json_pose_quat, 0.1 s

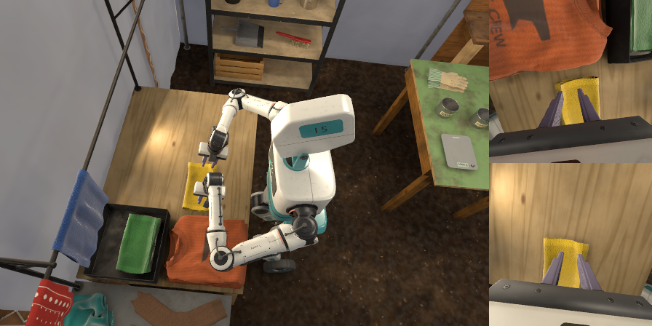R 410 -168 878, 21 -2 -98, -97 11 -21, 35. L 425 23 878, 20 -2 -98, 97 -11 20, 36. Base. Camera 342 550 2304, -7 -45 -89, -100 4 6
{"right": {"position": [0.410, -0.168, 0.878], "rotation": [0.070, -0.661, 0.743, -0.079], "gripper": 0.035}, "left": {"position": [0.425, 0.023, 0.878], "rotation": [0.076, 0.742, 0.663, 0.069], "gripper": 0.036}, "base": [0.000, 0.000, 0.000]}

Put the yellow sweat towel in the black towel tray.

{"right": {"position": [0.409, -0.172, 0.878], "rotation": [0.070, -0.661, 0.743, -0.080]}, "left": {"position": [0.425, 0.020, 0.878], "rotation": [0.076, 0.745, 0.660, 0.069]}}
